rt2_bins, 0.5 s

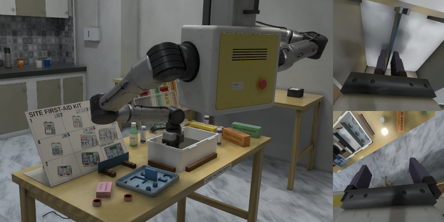R 333 -389 438, 0 0 -100, 0 -100 0, 94. L 328 -9 50, 0 1 -100, 32 -95 0, 16. Base. Camera -869 836 588, 81 -54 -23, -55 -83 3

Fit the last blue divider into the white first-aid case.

0 128 128 128 128 128 128 0 134 142 162 128 128 98 212 128 128 128
